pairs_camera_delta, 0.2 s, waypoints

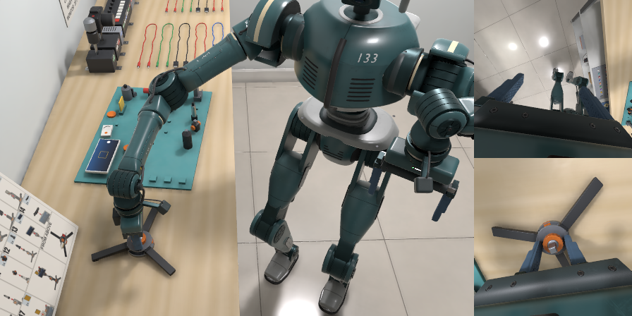R -258 207 1175, 0 70 71, 14 70 -70, 45. L 313 78 838, 0 70 71, -85 -38 37, 110. Base. Camera 1025, 0 -70 -71

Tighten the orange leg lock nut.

R: position x=+0 y=+0 z=-1 rotation rx=+0.0 ry=-0.4 rz=-0.4
